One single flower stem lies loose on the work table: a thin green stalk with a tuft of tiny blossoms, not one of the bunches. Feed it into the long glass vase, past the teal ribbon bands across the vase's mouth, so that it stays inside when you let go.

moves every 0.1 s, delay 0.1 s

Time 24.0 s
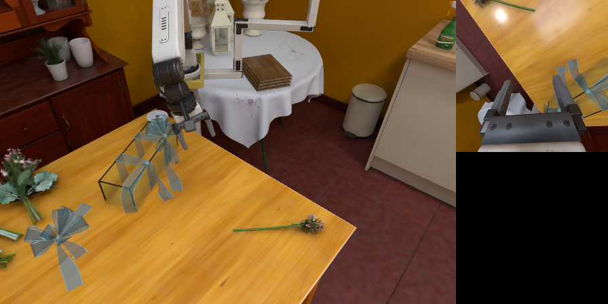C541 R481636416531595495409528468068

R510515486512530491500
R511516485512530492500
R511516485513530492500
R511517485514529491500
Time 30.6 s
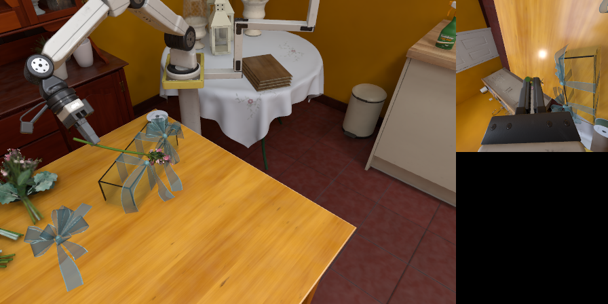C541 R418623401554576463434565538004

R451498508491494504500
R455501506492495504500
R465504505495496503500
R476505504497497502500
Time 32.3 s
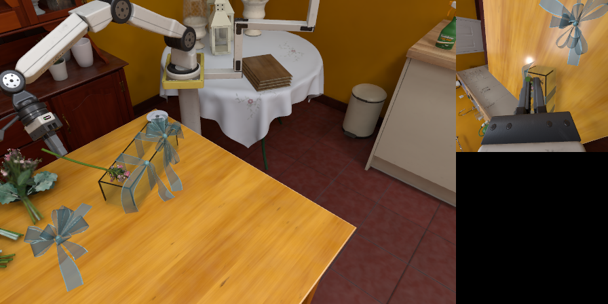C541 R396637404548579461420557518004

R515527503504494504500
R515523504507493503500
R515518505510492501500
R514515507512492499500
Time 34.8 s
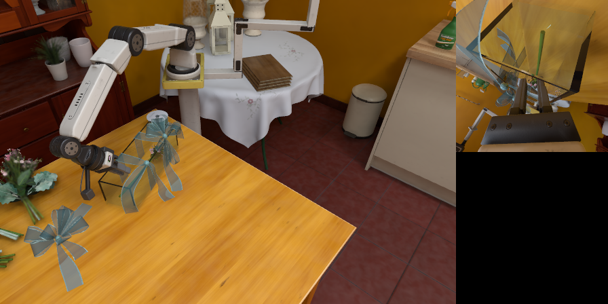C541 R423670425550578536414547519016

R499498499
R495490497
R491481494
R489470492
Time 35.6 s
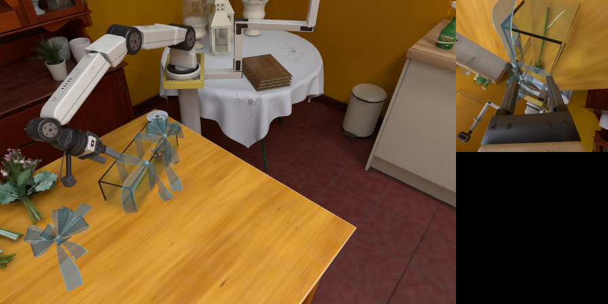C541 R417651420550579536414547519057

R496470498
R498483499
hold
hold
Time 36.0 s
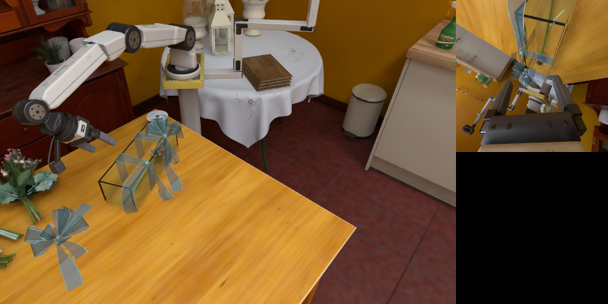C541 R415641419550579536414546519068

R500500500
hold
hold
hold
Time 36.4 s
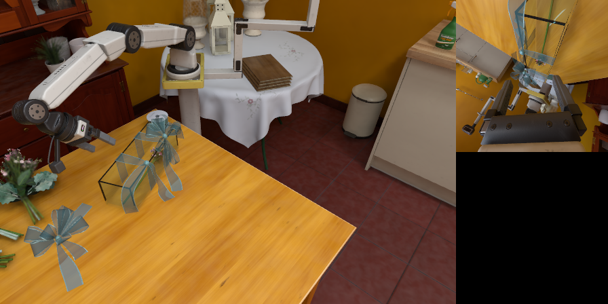C541 R415641419550579536414547519068

hold
hold
hold
hold
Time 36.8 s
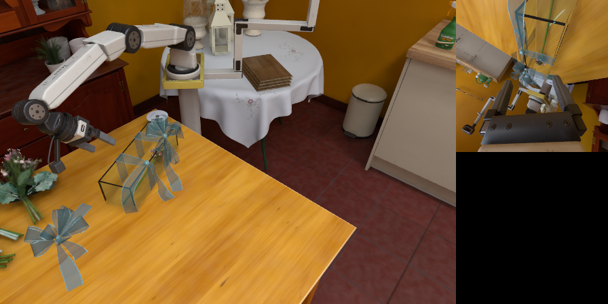C541 R415641419550579536414547519068

done
